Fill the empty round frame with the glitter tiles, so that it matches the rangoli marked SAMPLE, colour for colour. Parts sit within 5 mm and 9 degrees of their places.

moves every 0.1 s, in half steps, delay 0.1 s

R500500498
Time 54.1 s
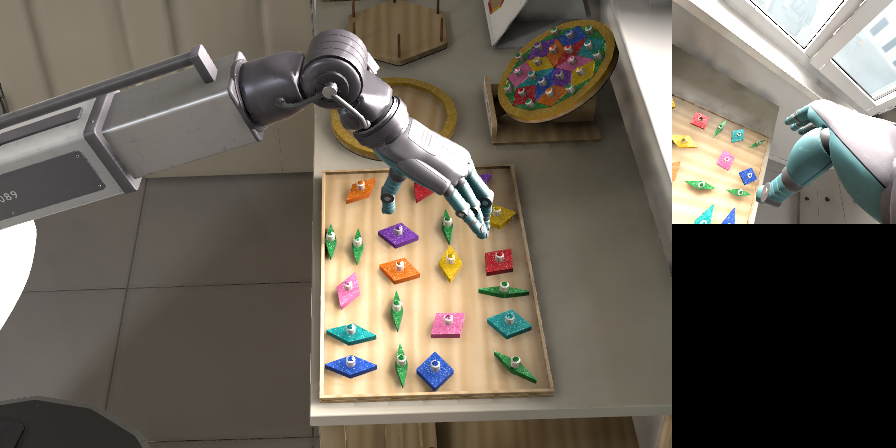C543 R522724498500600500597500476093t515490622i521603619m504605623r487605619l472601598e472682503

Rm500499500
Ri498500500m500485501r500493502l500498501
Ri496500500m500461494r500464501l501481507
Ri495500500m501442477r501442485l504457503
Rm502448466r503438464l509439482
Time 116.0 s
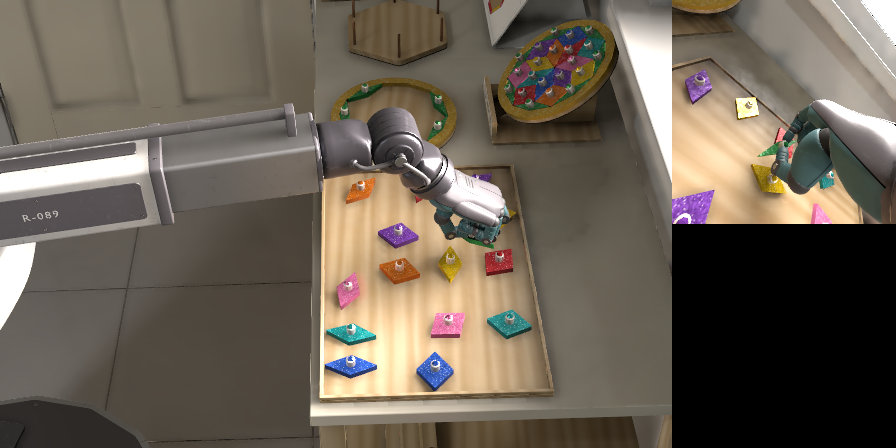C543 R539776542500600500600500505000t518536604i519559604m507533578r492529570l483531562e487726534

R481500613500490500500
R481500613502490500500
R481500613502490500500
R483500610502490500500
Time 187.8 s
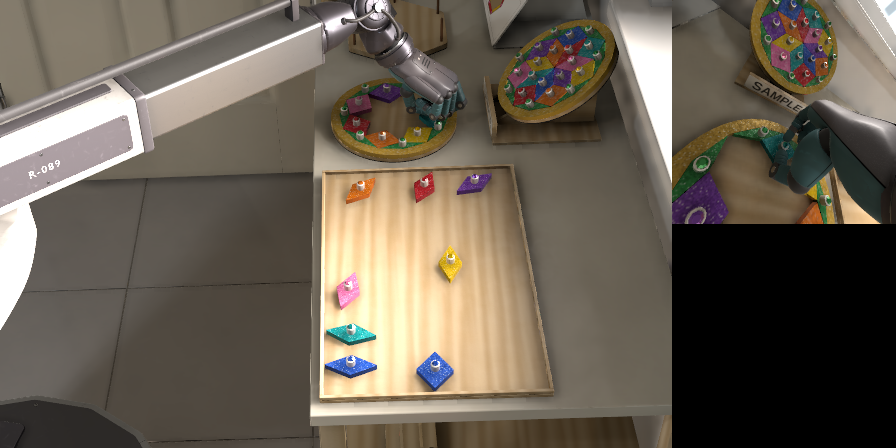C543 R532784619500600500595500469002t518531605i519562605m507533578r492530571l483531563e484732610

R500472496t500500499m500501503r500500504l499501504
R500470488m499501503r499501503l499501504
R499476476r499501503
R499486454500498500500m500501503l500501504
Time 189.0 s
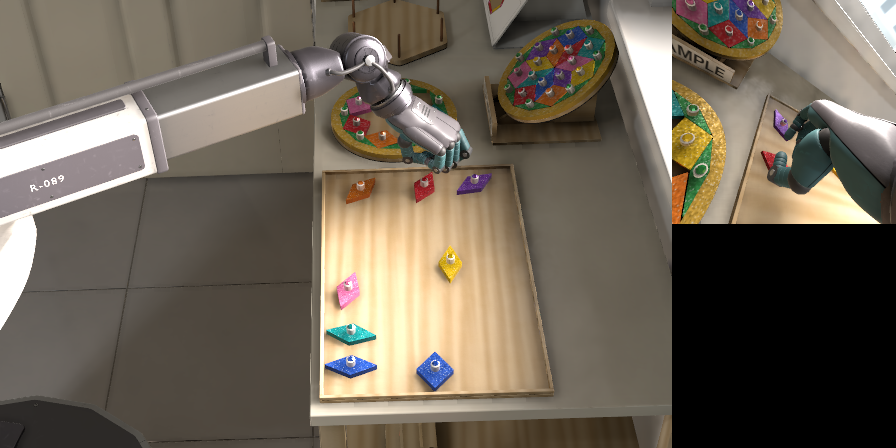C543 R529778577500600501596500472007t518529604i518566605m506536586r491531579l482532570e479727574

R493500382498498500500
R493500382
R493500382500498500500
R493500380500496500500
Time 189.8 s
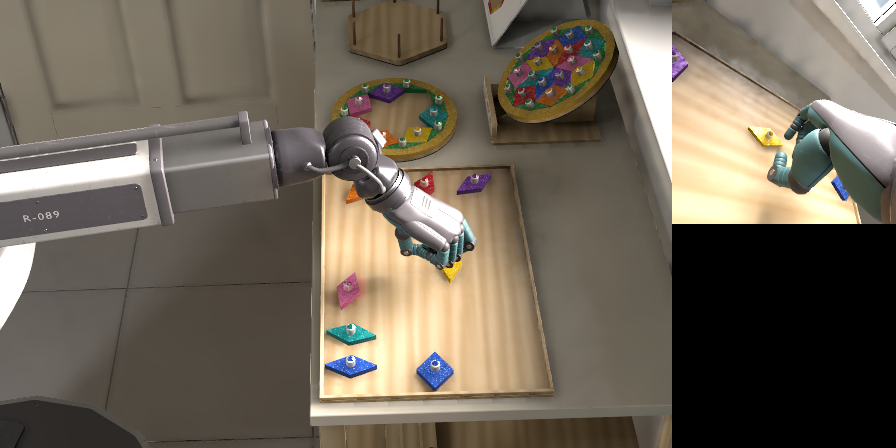C543 R525778528500600500597500476007t518529604i518566605m506536586r491531579l482532570e473727531

R493500382500498502500
R491502380
R493502384498498500500
R493506396498496500500
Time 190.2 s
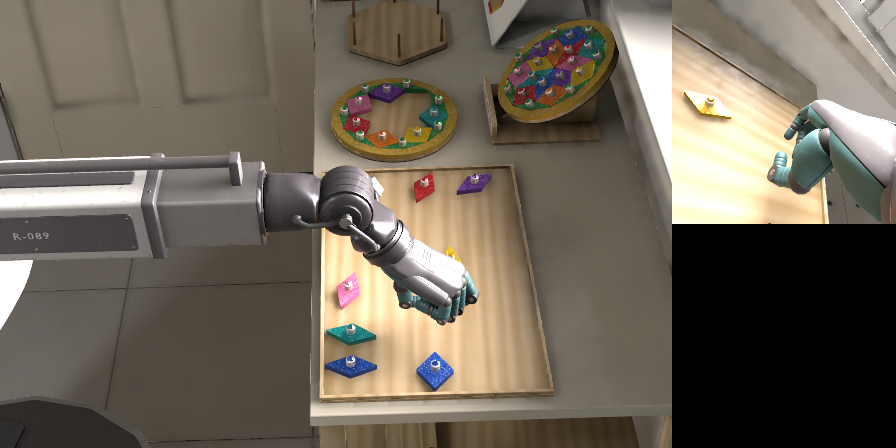C543 R523778503500600501598501478007t518529604i518566605m506536586r491531579l482532570e471727510

R494512412
R496514436500498500500
R499510460
R500506480
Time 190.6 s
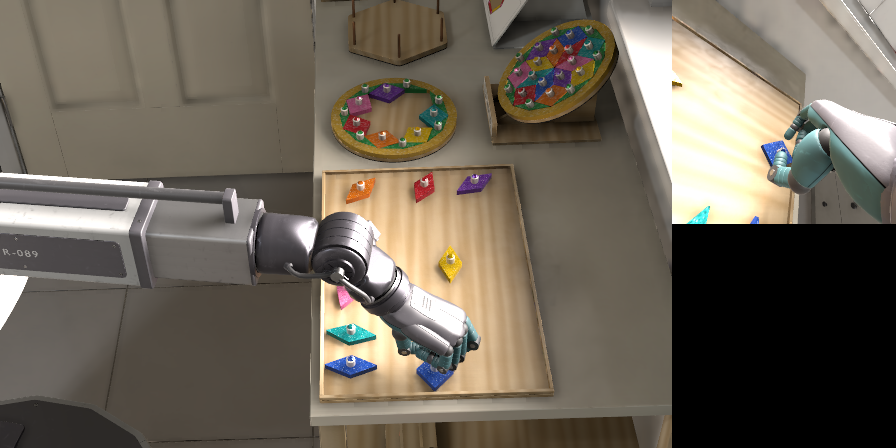C543 R522780487500600501598500480007t518529604i518566605m506536586r491531579l482532570e470729494

hold
hold
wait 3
R500500500
hold
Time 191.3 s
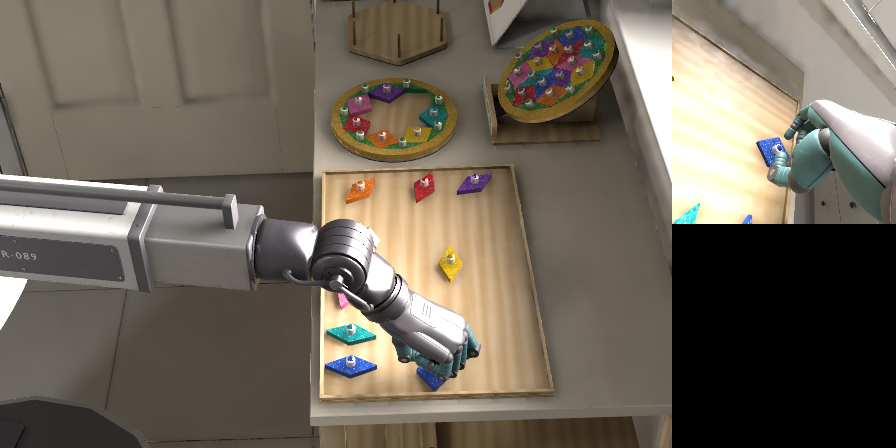C543 R522781486500600500598500480007t518529604i518566605m506536586r491531579l482532570e470730492

hold
hold
R500510500t500503500i500496499
R500522498t500505500i501495499
R502522498
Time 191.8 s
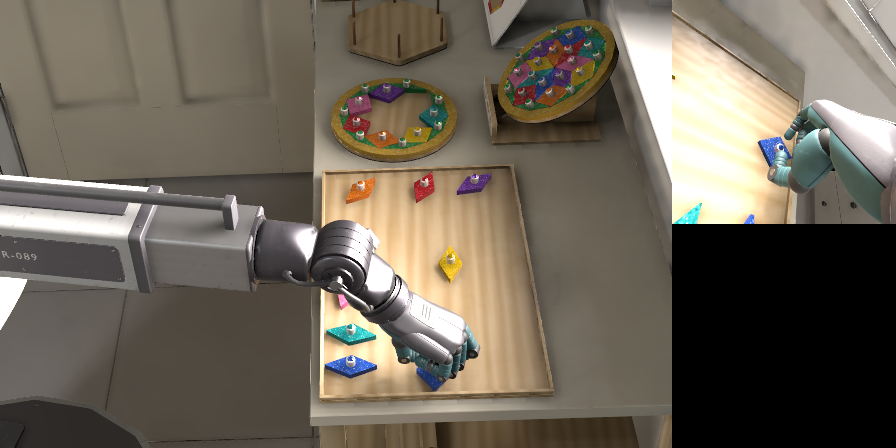C543 R522782486500600500598500480005t518530604i518565605m506536586r491531579l482532570e470730492

R502514498i501495499
Rt500502500i500495499
Ri500495499
R500502498t500499500i500499500
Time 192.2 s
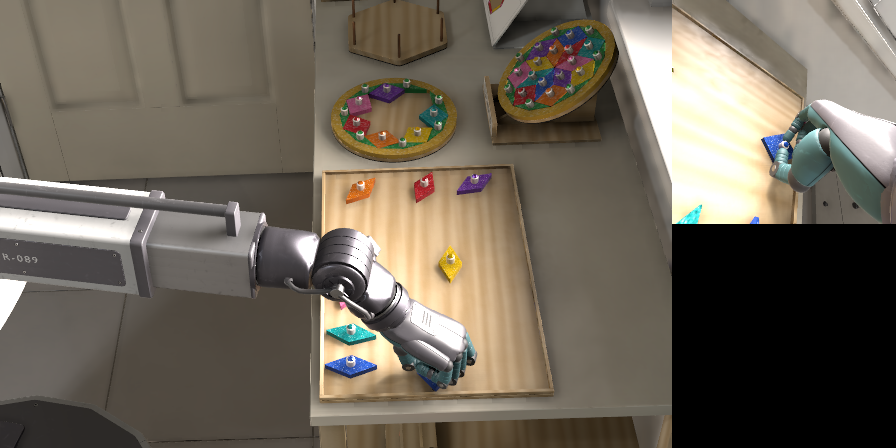C543 R522785486500600500598500480000t518534604i519559604m506536586r491531579l482532570e470733492

Rt500501499i500498499m500500499r500500497l501500499
Rm500499496r500499496l501499496
R500500500t500503498i500497498m500498496r500499496
R500498500t500503499i501497498m500498496r500499496l501499496
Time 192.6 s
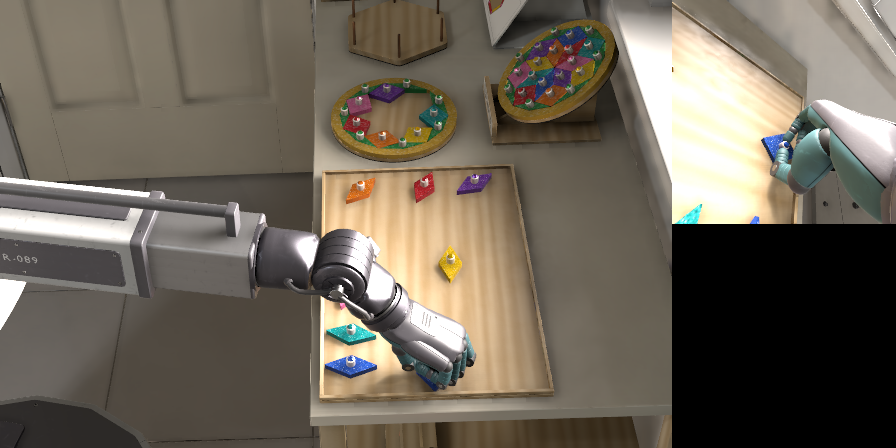C543 R522785486500600500598500480000t518534604i519558604m506535584r491531576l482532568e470733492

R500486500m500498496r500499496l501500497
R502472500m500499496r500499496l501500497
R500466506500498500500r500499496
R500466518500494500500m500500497r500500496
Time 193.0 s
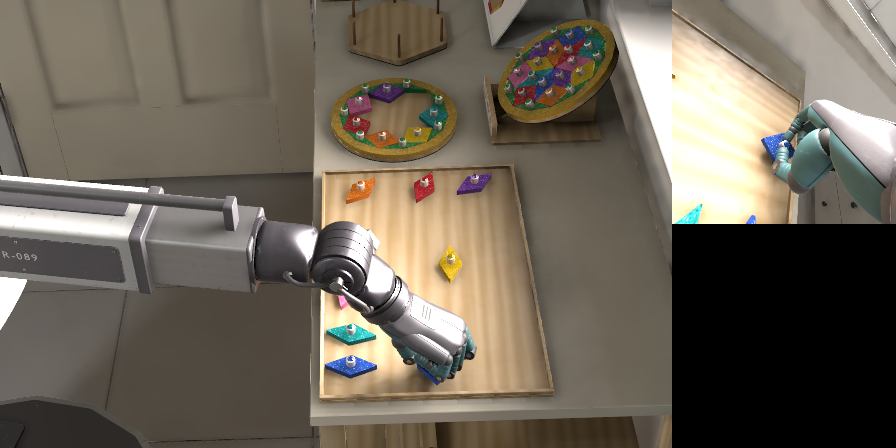C543 R522781486500600500598500480000t518536604i519558604m506533579r492530572l483531564e470731492

R503476540500488500500
R504486562500484500500
R504494584500484500500
R504498600500484500500
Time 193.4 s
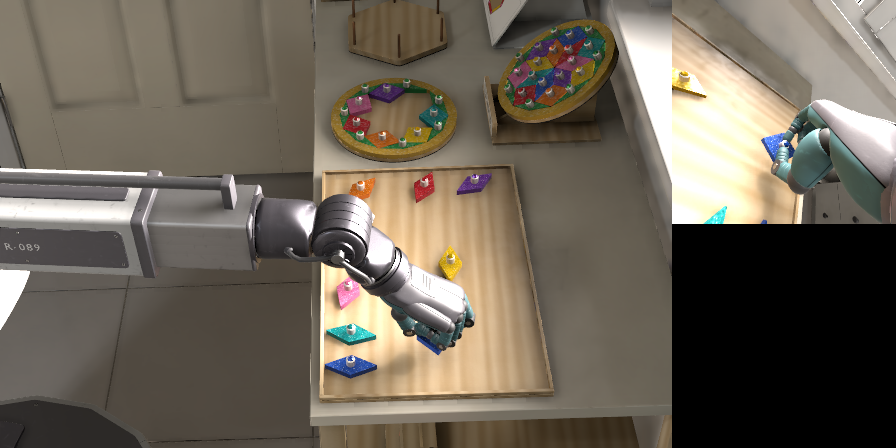C543 R522777497500600500599500489000t518536604i519559604m506533577r492530570l483531562e470726498

R505500606500482500500
R503500608502482500500
R503500608502482500500
R505500608502482500500
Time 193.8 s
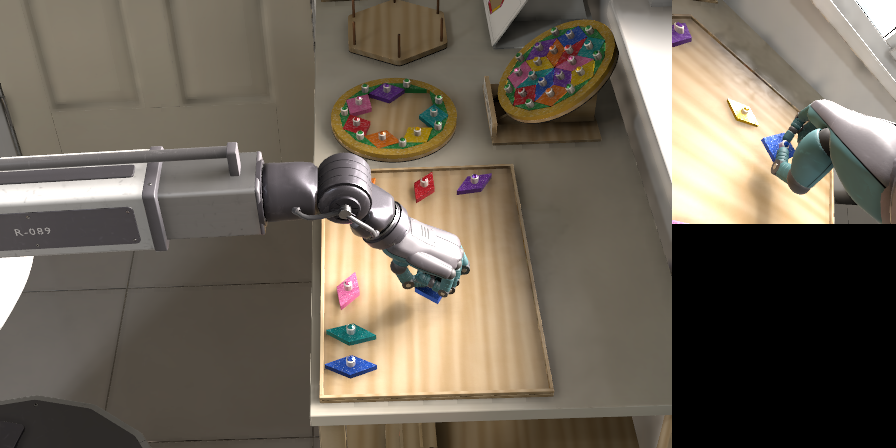C543 R523777519500600499600500501000t518536604i519559604m506533577r492530570l483531562e471726513

R505498606502484500500
R505498606502484500500
R505500606502482500500
R505500608502482500500
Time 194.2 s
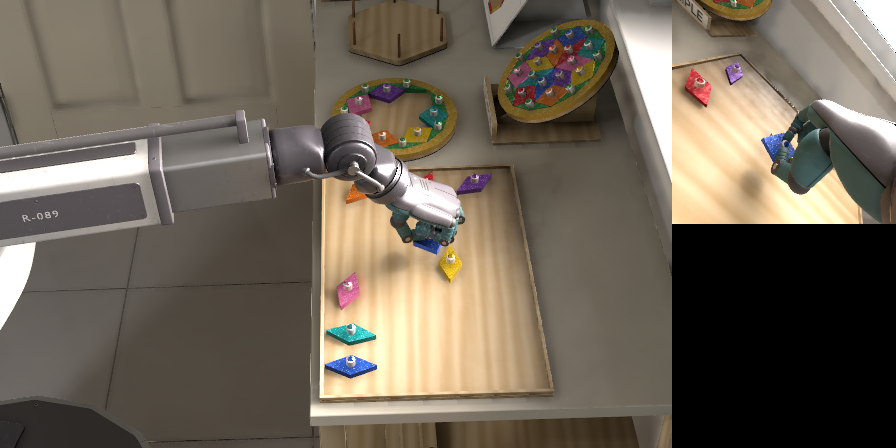C543 R524776542500600499599500514000t518536604i519559604m506533577r492530570l483531562e472726529

R503500606502482500500
R503498606502482500500
R505500606502484500500
R505500606502484500500
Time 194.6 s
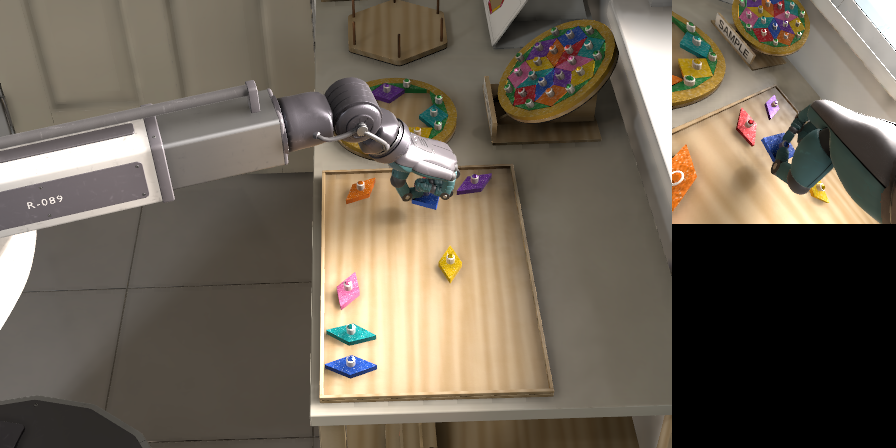C543 R525776565500600500596500526000t518536604i519559604m506533577r492530570l483531562e475726546

R505500606502482500500
R505498606502482500500
R505498608502484500500
R505498608502484500500
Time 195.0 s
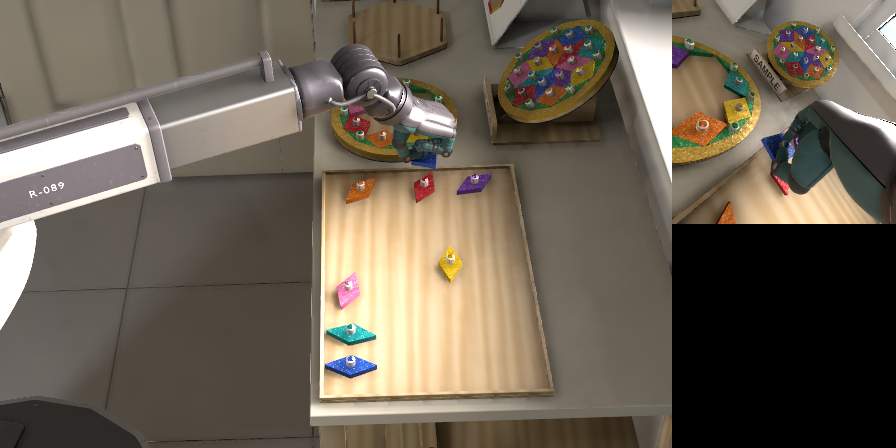C543 R526777588500600500592500538000t518536604i519559604m506533577r492530570l483531562e478726563

R503498606502482500500
R503498606502482500500
R505498606500482500500
R505500604500484500500
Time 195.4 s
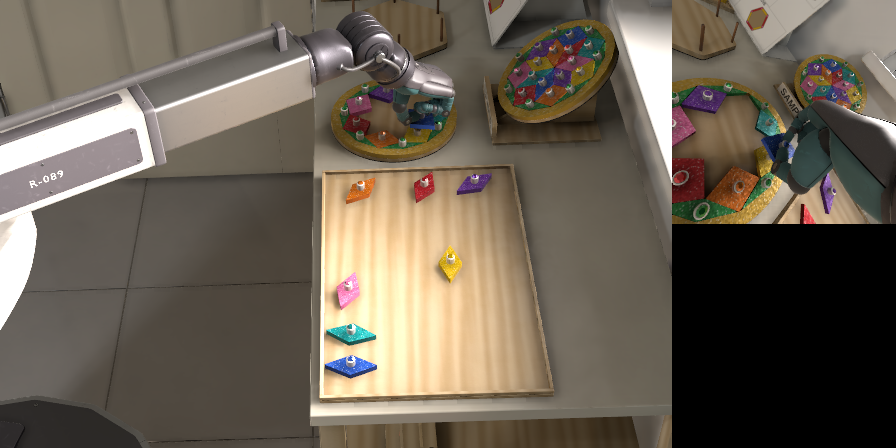C543 R527776611500600500587501549000t518536604i519559604m506533577r492530570l483531562e482726581

R504504594502484500500
R504508576502484498500
R503508552502486498500
R501506532502490500500
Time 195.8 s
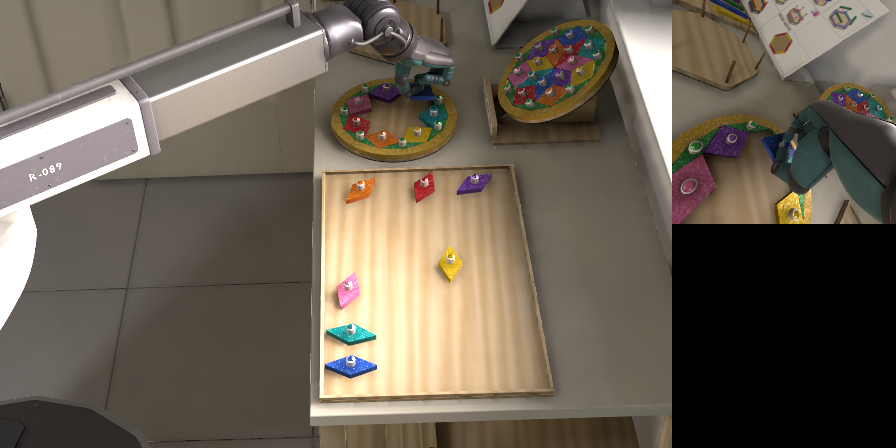C543 R528778630500600499581500559000t518536604i519559604m506533577r492530570l483531562e486726597

R500504514
R502500504502498500500
R502500498
hold
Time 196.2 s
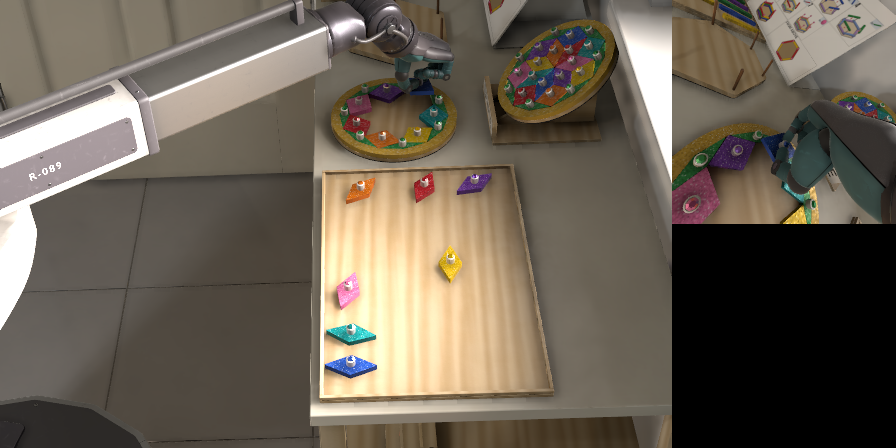C543 R528778633500600500578500562000t518536604i519559604m506533577r492530570l483531562e487727600

hold
R500498498
hold
R500496496
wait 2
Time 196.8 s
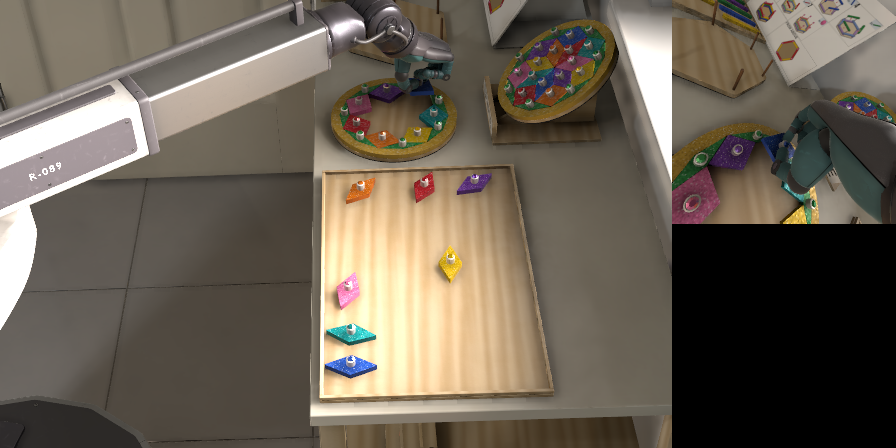C543 R528778633500600500579500562000t518536604i519559604m506533577r492530570l483531562e487727599

hold
R500512498500506500500
R498522496500510500500
R500524496
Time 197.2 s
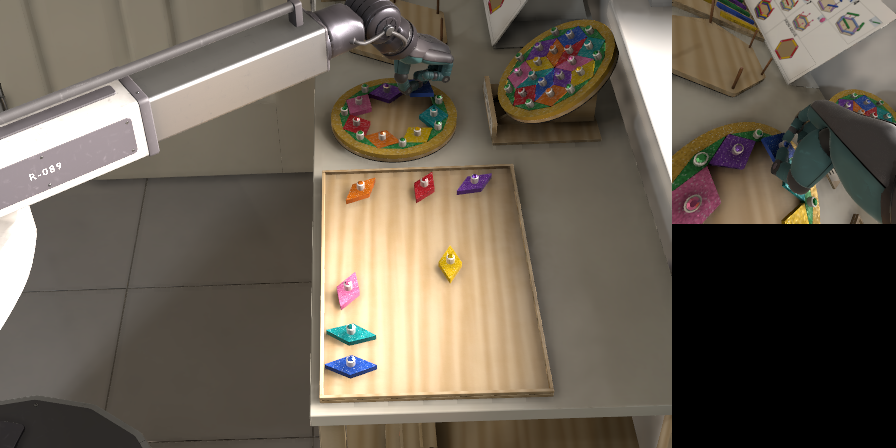C543 R528780633500600500580500560000t518536604i519559604m506533577r492530570l483531562e486728600

R500518498500502500500
R502512500
R502508500
R502506500
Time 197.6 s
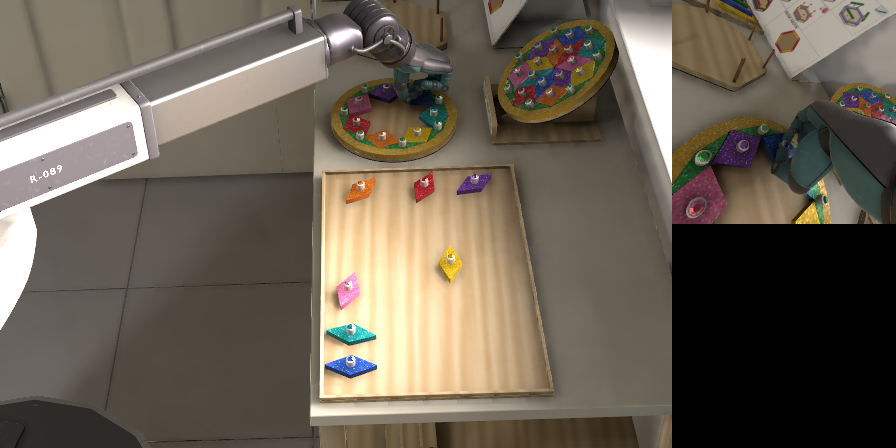C543 R528783633500600500581500558000t518536604i519559604m506533577r492530570l483531562e486732600

R502504500
R502502500
hold
hold
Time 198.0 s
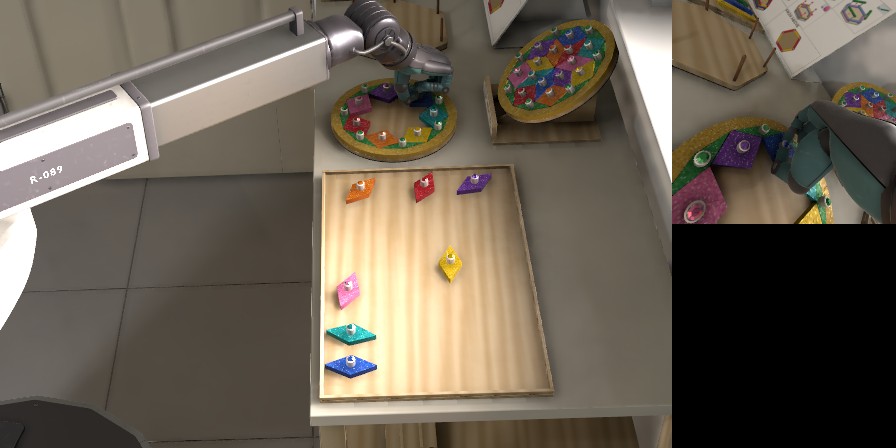C543 R528784633500600500581500558000t518536604i519559604m506533577r492530570l483531562e486733600

Ri500497499
R502496498t500500499i500499500r500500499
Rt500499500i500501500r500500501l500500501
Rr499500500l499500500
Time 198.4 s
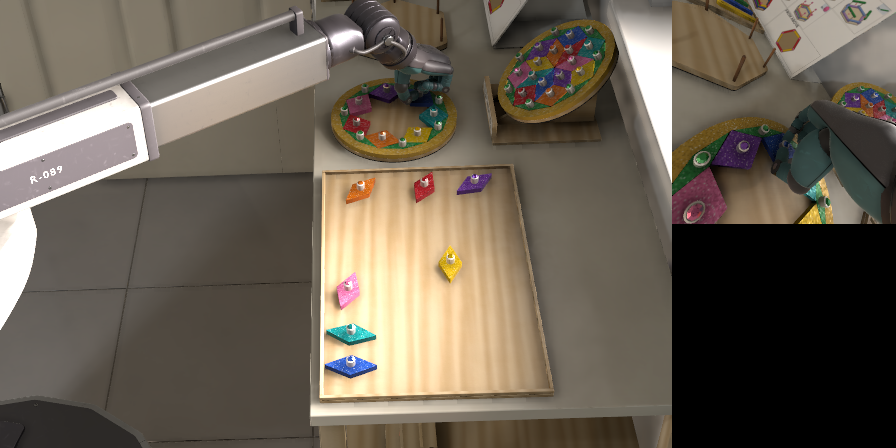C543 R528784633500600500581500558000t518536604i519559604m506533577r492530570l483531562e486733600

Rt500499500i500501500r500500499l501500500
Rt500499500i500501500r500500499l501500500
Rt500496501i500503500l501500500
R500498498t500493500i499506500m500501503r500500502l500500502
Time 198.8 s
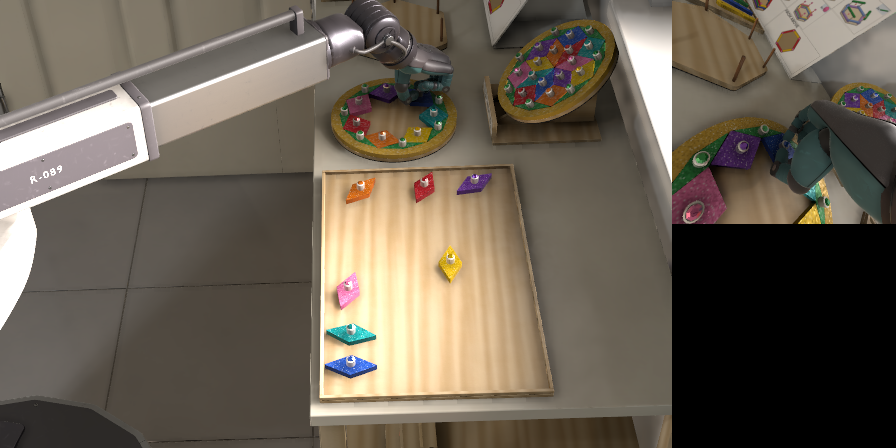C543 R528784633500600500581500558000t518534604i519561604m506533577r492530571l483531562e486732600

R500486498t500495500i499505501m500502506r500501503l500501505
R500472498m500502507l500501506
R498468490500498500500m500501505r500501503l500501506
R495472476500496500500m500501504r499501503
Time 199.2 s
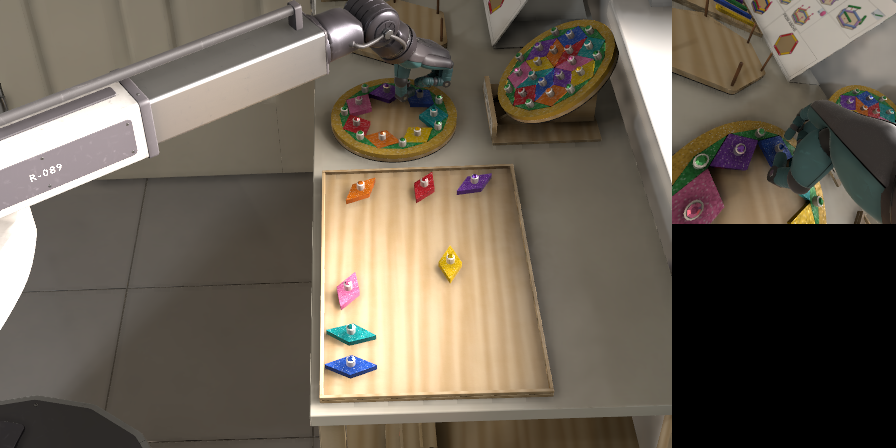C543 R528780633500600500581500558007t518529604i518566605m506535583r492531574l482532567e486730600

R491484454500492500500
R486494432500488500500m500501502r500500502l500501502
R480500410500486502500
R475500393500488502500
